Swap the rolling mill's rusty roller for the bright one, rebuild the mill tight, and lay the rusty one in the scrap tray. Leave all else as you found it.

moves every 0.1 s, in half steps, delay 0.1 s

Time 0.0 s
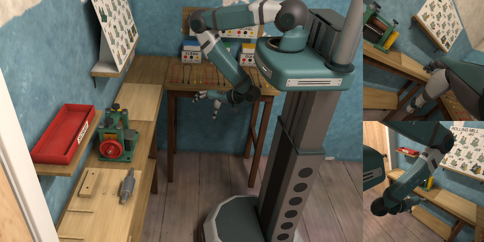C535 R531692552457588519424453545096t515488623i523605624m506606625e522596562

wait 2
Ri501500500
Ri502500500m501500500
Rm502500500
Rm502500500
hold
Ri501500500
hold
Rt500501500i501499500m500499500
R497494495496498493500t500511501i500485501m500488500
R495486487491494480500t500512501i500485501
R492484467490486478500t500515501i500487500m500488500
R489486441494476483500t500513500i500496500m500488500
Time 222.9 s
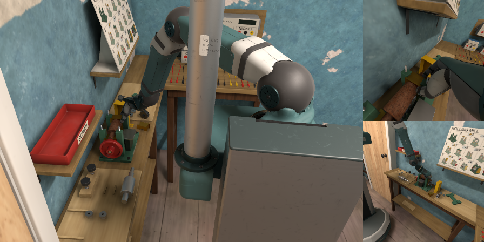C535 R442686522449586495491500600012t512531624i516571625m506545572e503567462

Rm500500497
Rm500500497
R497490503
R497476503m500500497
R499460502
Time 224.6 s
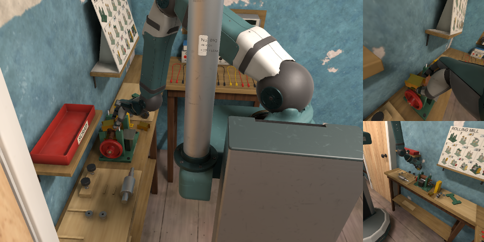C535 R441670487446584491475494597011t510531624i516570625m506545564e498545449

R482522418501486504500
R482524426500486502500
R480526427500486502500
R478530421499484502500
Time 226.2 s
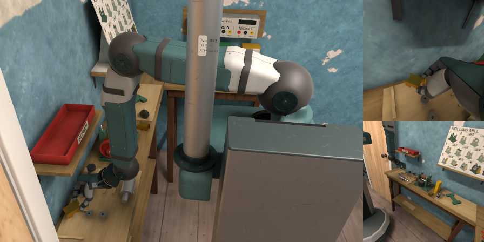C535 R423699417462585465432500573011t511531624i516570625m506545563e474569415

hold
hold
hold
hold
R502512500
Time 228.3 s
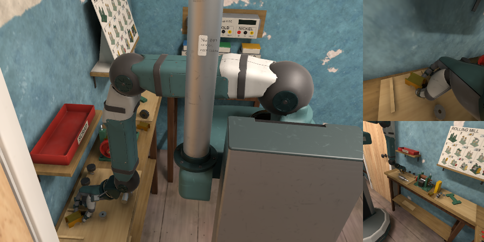C535 R423711417462585464432500573021t512525624i515576625m506544564e474580415

Ri500496500m500500506
Rm500501505
Rt501501500
hold
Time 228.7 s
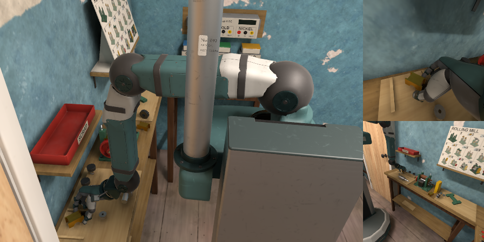C535 R423711417462585464432500573028t514518624i516577625m506543572e474580415

hold
R500478500
R500460500
R500462500i499499500
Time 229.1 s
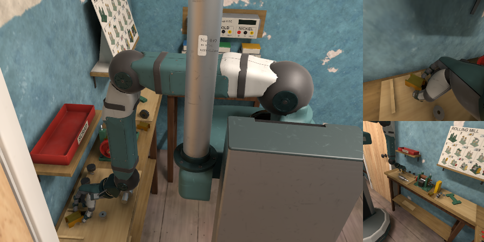C535 R423708417462585464432500573026t515518624i516576625m506544574e474578415

R500476500
R500488500
hold
hold
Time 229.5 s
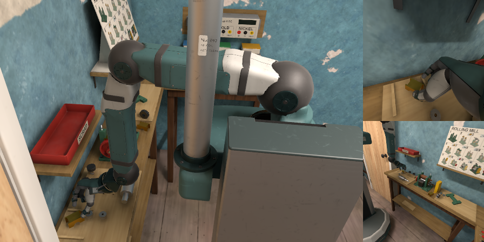C535 R423703417462585465432500573026t515519624i515575625m506544574e474572415

hold
Rt500496501i501504501m500500504
Rt500487502i502514502m499503521
Rt500477501i505522501m498523542
Rt500475498i505524498m499555545
Rt500482496i506516497m500554529
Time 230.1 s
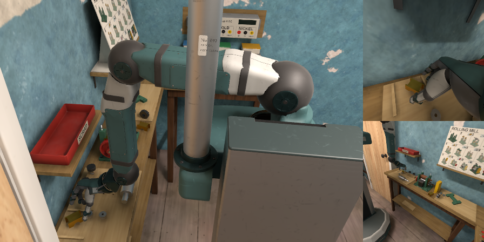C535 R423703417462585465432500573057t515501626i518593627m505553607e474572415

Rt500490497i505509497m502541509
Ri503504499m502519500
hold
hold
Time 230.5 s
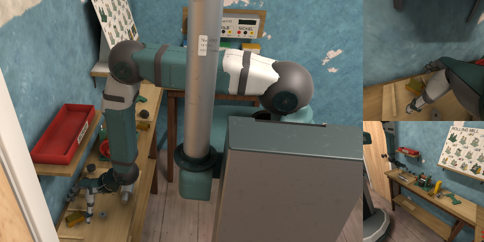C535 R423703417462585465432500573096t515488623i524607624m506605625e474572415

R501496504t500502501i500497501m500498500
R509484527507498496500t500518501i500488501m500487500
R517472551518494491500
R524464572523490486500t501513500i500488500m500488500
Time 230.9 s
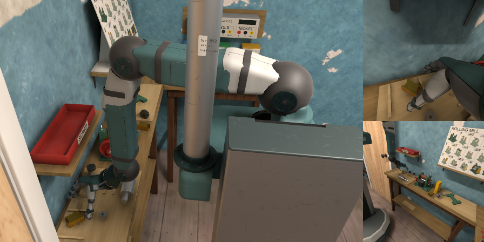C535 R425701421464588468431498572087t515497625i523598626m506599625e475571416

R530458587527488483500t500505500i500488500m500488500
R531456593527488483500t500504500i500499500m500499500
R532458595526488481500t500516500i500495501m500495500
R532460595524488480500t500504500i500496500m500496500
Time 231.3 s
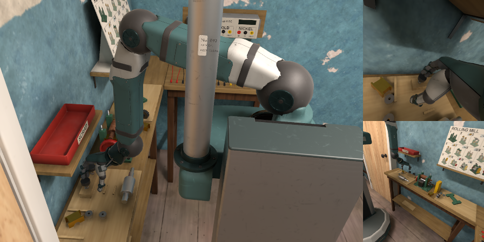C535 R431692440478596483424494565067t515507624i523589625m506589625e480559426

R534460595522488480500t501513499i500491500m500491499
R536464596520488481500t500496500i500499499m500497500
R537466598518490479500i500499500
R535470600516490480500i500501500
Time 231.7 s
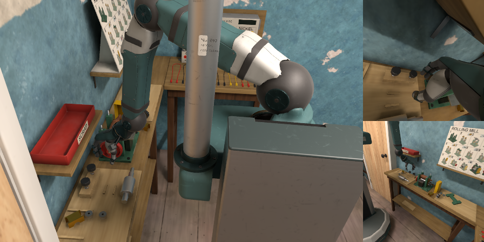C535 R439684461494600498418496557053t515515624i523583625m506583625e487549436

R533474601515488478500
R523476599515482476500
R513478596512478474500
R501482586510476475500
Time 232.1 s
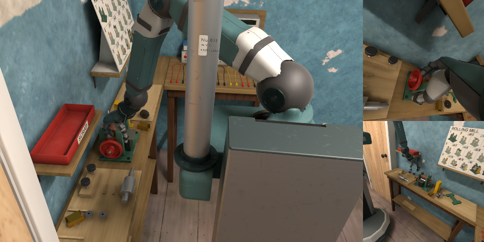C535 R446678483511599509412505547058t515511624i523583625m506583625e495544445

R489488573506474476500
R478492561504472476500
R472494552504470476500
R468496547503470479500
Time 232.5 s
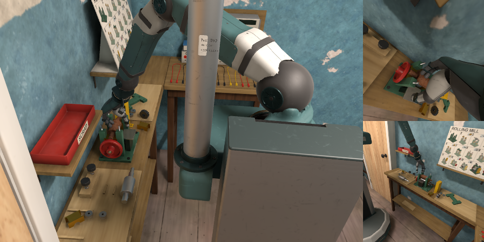C535 R443676499527595518406521528058t515511624i523583625m506583625e497548450

R465500544501470479500
R470512538500474484500
R477522531501478487500
R487532515500488494500
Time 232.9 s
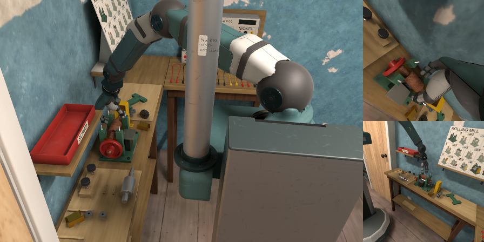C535 R437677508536590525407535508058t515511624i523583625m506583625e495559452

R497540503
R500544500
R500544500
R500536500
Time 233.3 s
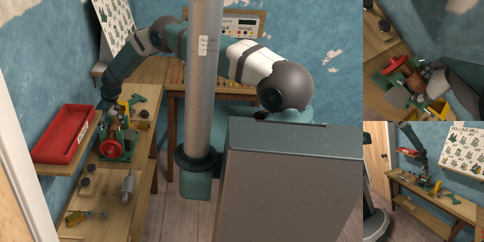C535 R436686510537589526407537505058t515511624i523583625m506583625e494570453

R500526500
R500512500
R501504498
hold
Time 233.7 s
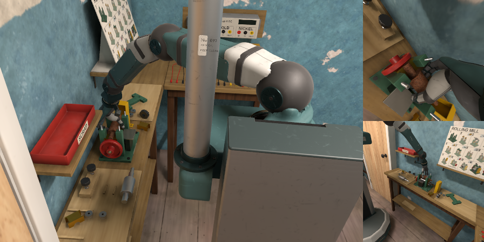C535 R436691510537589526407536505058t515511624i523583625m506583625e494575453

hold
Rt500506500i500495500m500495500
hold
Ri500495500m500495500
Rt500504500i500495500m500495500
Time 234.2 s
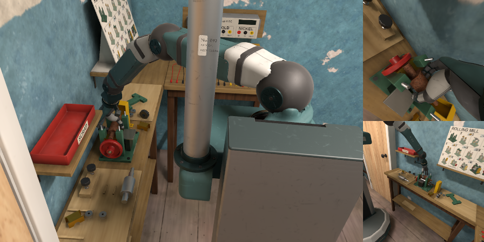C535 R436691510536589526407536505051t515514624i523580625m506580625e494575453

Rt500504500i500495500m500495500
Ri500495500m500495500
Rt500504500i500495500m500495500
Rt500499500i500495500m501500500
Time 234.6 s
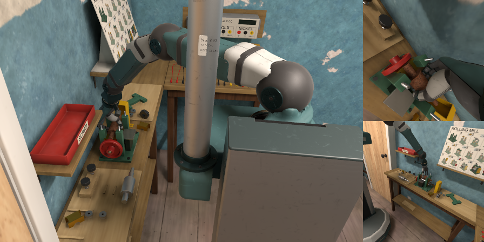C535 R436691510536589526407536506041t515518624i523574626m506575625e494575453

Rt500508499i500496499m500496499
Rt502525494i499489497m500489496
Rt504540486i498481495m499481493
Rt505543483i498479494m499479492
Rt505543482i498477493m499477491
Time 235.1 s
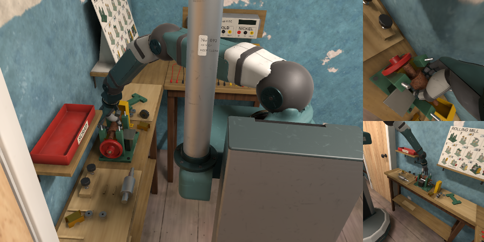C535 R436691510536589526407536506036t515521624i524572625m507573625e494575453

hold
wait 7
R500496498
hold
hold
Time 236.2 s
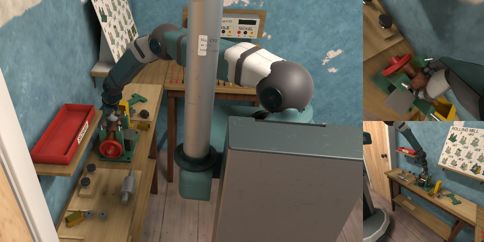C535 R436691510536589526407536506035t516522624i525572625m508573625e494575453

R500482500
R500466500
R498450500
R500436498
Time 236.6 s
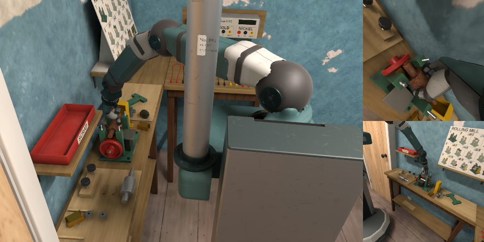C535 R436687510537589526407536505036t516522624i525572625m508573625e494572453

R500428498
R500428498502500501500
R501442496509500510500
R504458491515502519500
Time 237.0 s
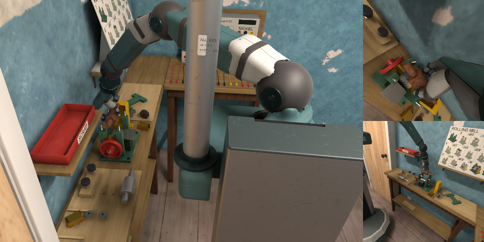C535 R435674509535590527406534506036t516522624i525572625m508573625e495560452

R507474486518504524500
R507484486521504528500
R505490486522502530500
R505490486522502530500
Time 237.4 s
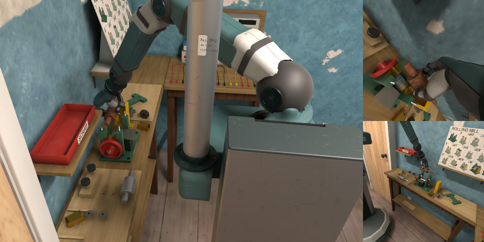C535 R436670507518590540402514512036t516522624i525572625m508573625e497549450

R505490486522502530500
R506492482520502530500
R505494478520502532500
R502500473520500532500
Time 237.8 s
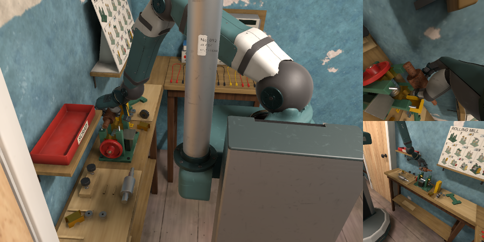C535 R436669504499584554402490514036t517522624i525572625m508573625e497547449

R499508461518498533500
R495514448514498532500
R494526427507494527500
R493534413500492518500
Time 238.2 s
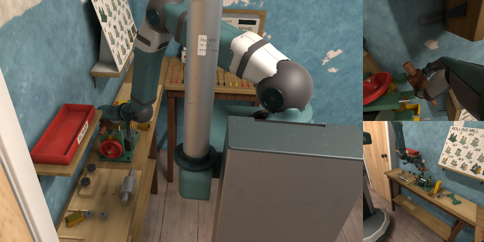C535 R434672495479575563407465510036t518521624i525572625m508572625e493554448

R500540407491490504500
R506542408481490490500
R512538415477492481500
R514532422477492475500
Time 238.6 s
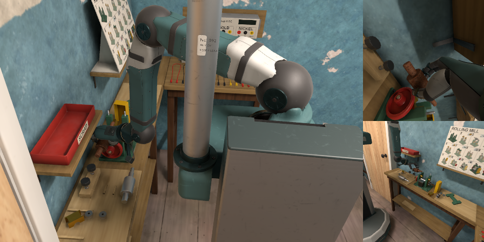C535 R434683475475580554406466507036t518521624i525572625m508572625e487561442

R516530430477494473500
R515528436478494470500
R516526438478494470500
R516526440480496470500
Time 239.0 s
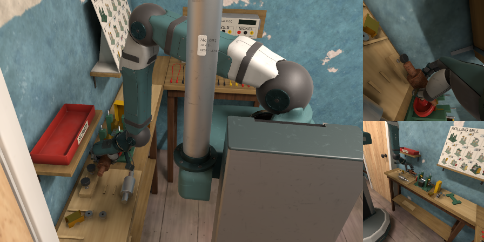C535 R438691460492592538401488506036t518521624i525572625m508572625e484558436

R512532450484496475500
R507536463489496482500
R505530478
R502518491498500499500
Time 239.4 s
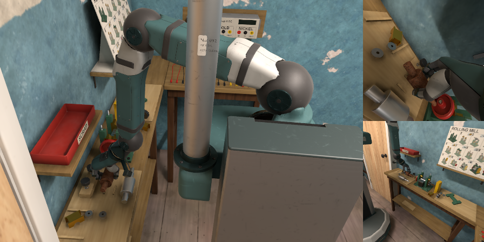C535 R440700450506596528400505504036t518521624i525572625m508572625e481560431

R501506498
R500496500500500500500
hold
hold
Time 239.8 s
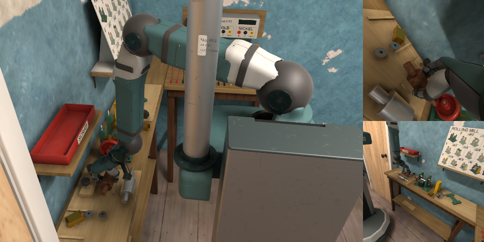C535 R440702450507596528400506504036t518521624i525572625m508572625e481563431

R503508497506498509500
R505520497513494517500
R505526497510496514500
R501522498504498507500t501543482i496477493m498478492
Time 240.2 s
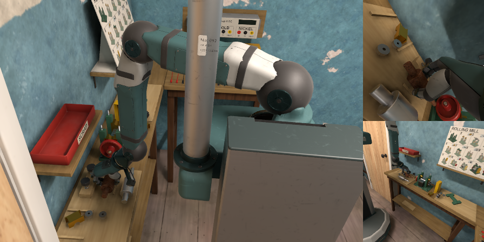C535 R441706449499594533400498501036t518521624i525572625m508572625e480567431

R501516498
R502508500
R504502499
R502496500
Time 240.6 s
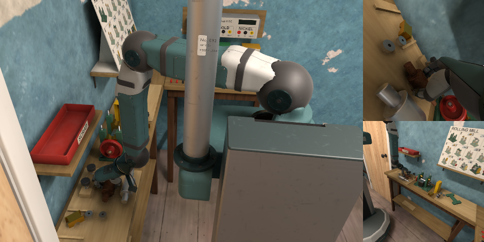C535 R440710449497594534400496501036t517522624i524572625m507572626e479573431

hold
hold
R502502500t501523493i499488497m499488496
Rt501500500i500500501m500499500
R502500501t500498500i500502500m500502500
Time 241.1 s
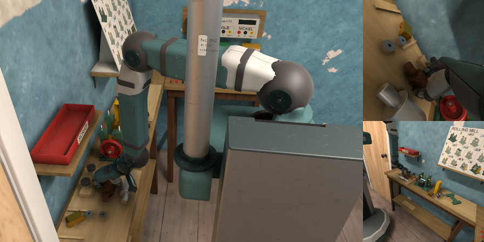C535 R440710449497594534400496501036t516522624i524572625m507573626e479573431

R502500501500500500500t500496500i500504500m500504500
Rt500491499i500509499m500509499
Ri500509499
Rt499496500i500503500m499503500
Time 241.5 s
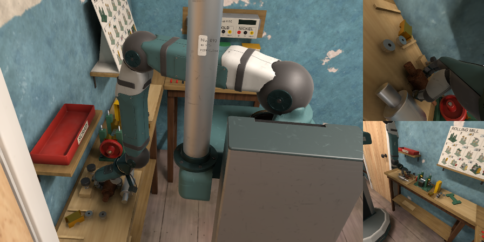C535 R441710449497594534400496501045t516517624i524577625m507577626e479573431

Rm499499500
Rt499501501m499497500
hold
Rm500499500
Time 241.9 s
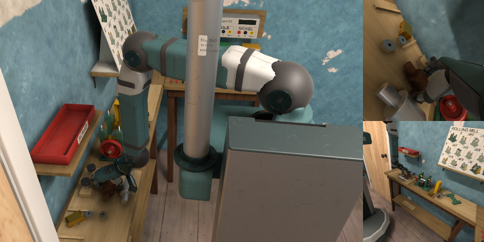C535 R441710449497594534400496501052t515514624i524580625m506580625e480573431

hold
hold
R500480500
R502460500
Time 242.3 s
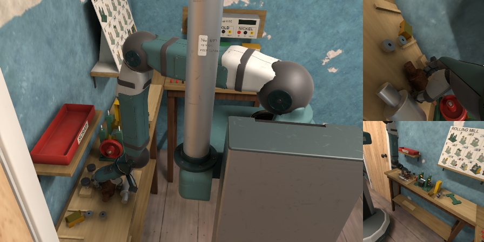C535 R441710449497594534400496501051t515514625i524580625m506579625e480573431

R514450499500500498500
R529452499499502494500
R537468499498502490500
R543486500498502490500
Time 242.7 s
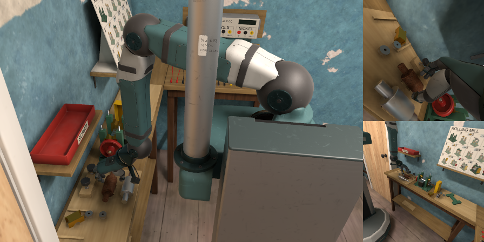C535 R445700449500594533400499502051t515514625i524580625m506579625e481563431

R546500501497502488500
R544510502495502489500
R537512499496502491500
R529510499496502493500
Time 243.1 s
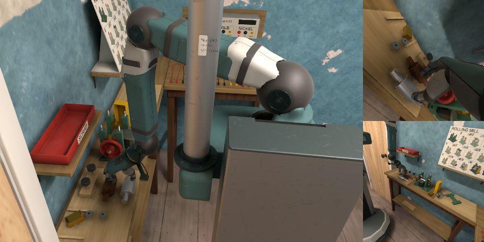C535 R455700449508595531400507504051t515514625i524580625m506579625e482559433

R516506500
hold
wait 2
R500500502500500500500
hold
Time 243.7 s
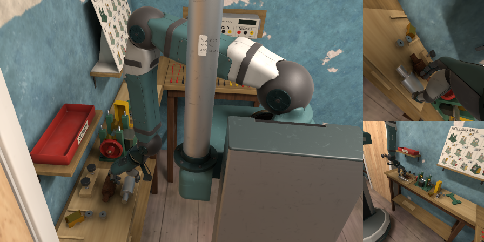C535 R458702448510595530401510504051t515514625i524580625m506579625e483560434

R500502502
hold
hold
hold
R500514500
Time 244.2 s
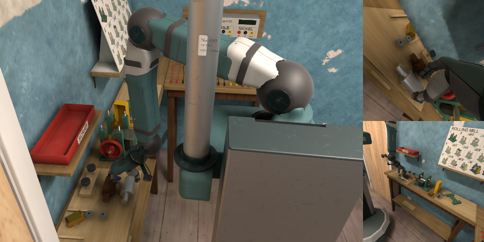C535 R458702449511595530401510504051t515514625i524580625m506579625e483560435

R500528498
R500532498
R500530498
R500522498
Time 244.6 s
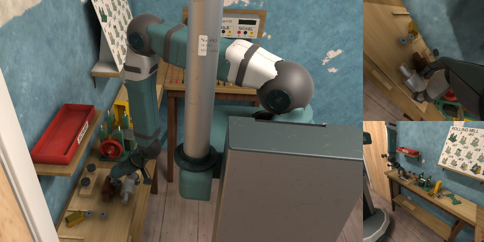C535 R457707449511595529401510504051t515514625i524580625m506579625e482565435

R500516500
Rm500504501
hold
Rm501506501
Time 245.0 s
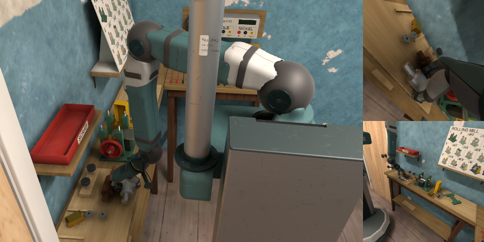C535 R458710448510595530400509504048t515514625i524580625m506575625e482568435

Rm501507501
Rt500505500i500495500m501503501
Rm501501501
Rt500505500i500495500
Rt500505500i500495500m500502500
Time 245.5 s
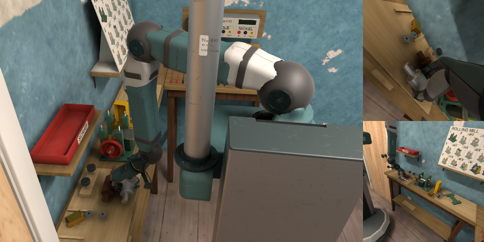C535 R457710448509595530400509504042t515518625i524576626m506574625e482568435

Rt500505500i500495500
Rt500507498i499496499m500497499
Rt502524494i498488497m500489497
Rt504538486i498480495m500481494
Rt505543482i498478493m500479492
Rt505544481i498478493m500479492
Rm499479492
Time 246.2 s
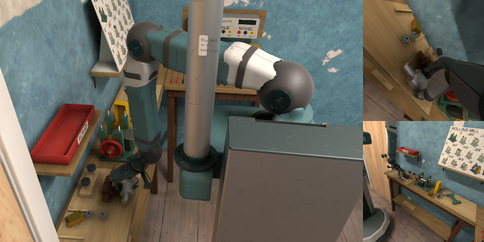C535 R457710448510595530400509504035t515522624i524572625m507572624e482568435

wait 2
R499478502
R498452509
R491436537501504498500
R487426563500506494500
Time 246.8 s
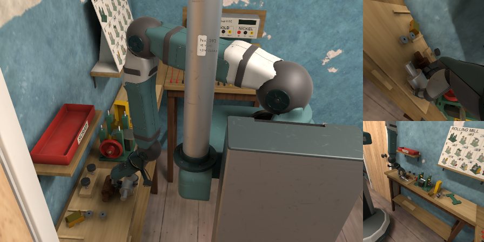C535 R457706449511595530401510504036t516522624i524573625m506573625e482564435

R483426580502506491500
R484432586502506491500
R486432586500506492500i497476493
R487428581500506492500t503542482
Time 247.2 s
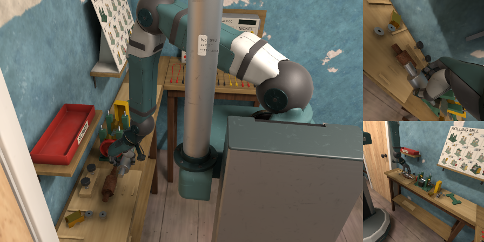C535 R454692465517594530402515509036t517522624i524573625m506573625e489551440

R491430572500504492500
R493436562500502494500
R493442553500500494500
R491444554500500494500
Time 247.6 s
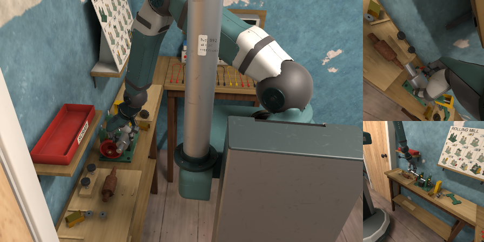C535 R452678481524593529403522512036t517522624i524573625m506573625e496542444

R481448564500500492500
R468454578498498490500
R451474584498494490500
R441500578500492490500
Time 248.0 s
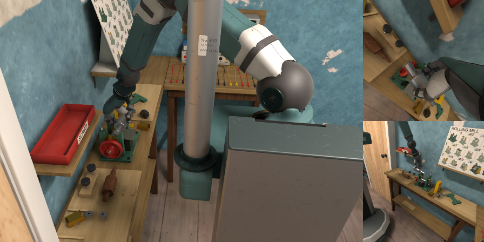C535 R448668495530591528405528511036t517522624i524573625m506573625e499540447

R449522560498492492500t502542482
R461532543501494496500
R479538524
R494540508
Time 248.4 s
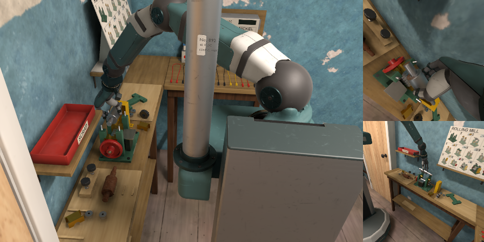C535 R437673509535590528406535505036t516522624i524573625m506573625e496557452

R498532499500500500500
R499520496
R500506498
hold
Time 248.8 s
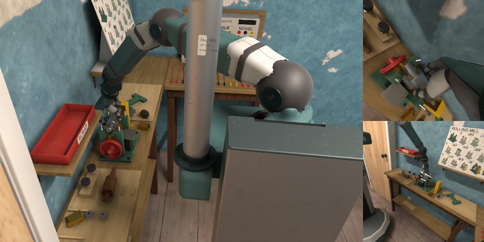C535 R436681510535589527407535505036t516522624i524573625m506573625e494565453

hold
hold
hold
hold
hold
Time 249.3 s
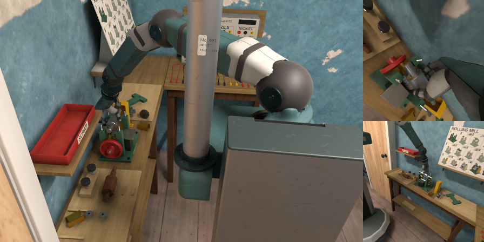C535 R436682510535589528407535505036t516522624i524573625m506573625e494566453

R501490498
hold
R501492498
hold
hold
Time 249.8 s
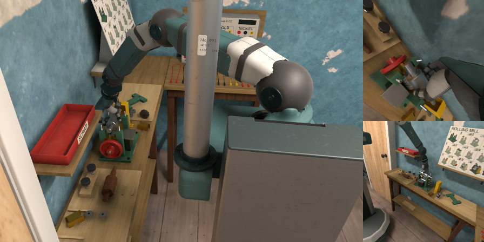C535 R436681510535589528406535505036t516522624i524573625m506573625e494565453

R501500498505498505500
R501508498508498508500
R501510498508498508500
R501508498508498508500
